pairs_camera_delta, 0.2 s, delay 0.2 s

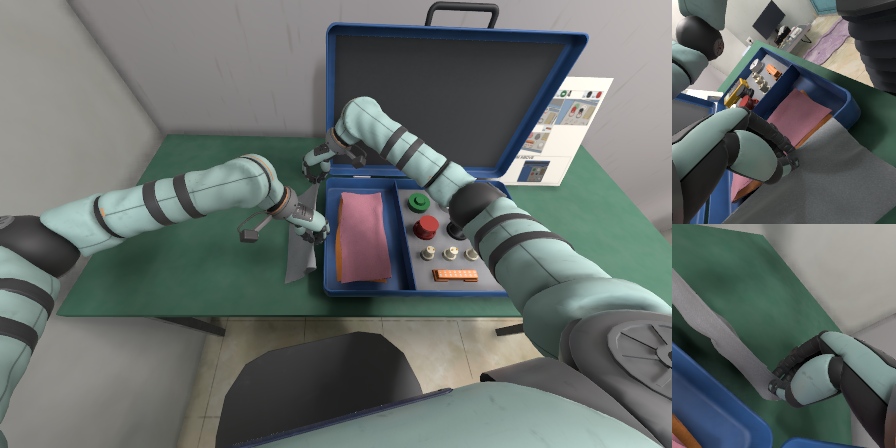R -51 -120 611, -3 53 85, -100 -2 -3, 0, tips 14 35 103, 17 47 104, 4 46 103. L -52 36 513, -3 53 85, -100 -3 -2, 0, tips 13 -35 102, 17 -46 104, 3 -45 104. Base. Head -12 49. Camera 1324, 3 -53 -85

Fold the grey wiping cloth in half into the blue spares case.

R: position x=+40 y=+2 z=+3 rotation rx=-0.1 ry=+0.1 rz=-0.1 thumb thumb_x=+1 thumb_y=+10 thumb_z=-4 index index_x=-1 index_y=-8 index_z=-3 middle middle_x=+0 middle_y=-2 middle_z=-1 | L: position x=+41 y=+2 z=+3 rotation rx=+0.1 ry=+0.1 rz=-0.1 thumb thumb_x=+1 thumb_y=-9 thumb_z=-4 index index_x=+0 index_y=+8 index_z=-3 middle middle_x=+0 middle_y=+3 middle_z=-1 | base forward=+0 left=+0 turn_left=+0.0
